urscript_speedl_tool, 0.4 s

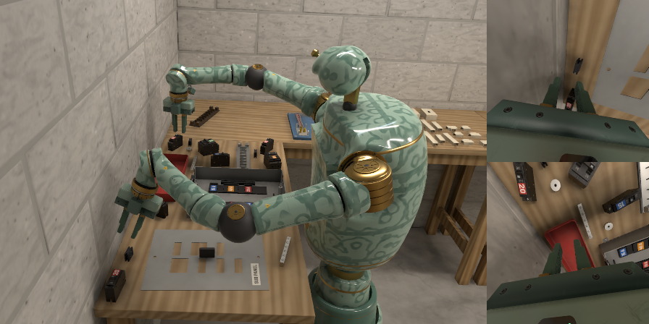R -221 648 1468, -1 100 -1, 97 1 -24, 24. L -285 703 897, -35 92 -16, 93 33 -15, 29. Base. Camera 1661, 2 47 88, 100 -4 0

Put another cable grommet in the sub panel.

speedl(in_tool([0.000, 0.000, 0.000, 0.00, 0.00, 0.00]), a=5) # right
rq_move(200) # right
speedl(in_tool([0.037, 0.038, 0.132, 0.00, 0.00, 0.00]), a=5) # left
rq_move(177) # left
set_base([0.000, 0.000, 0.000])
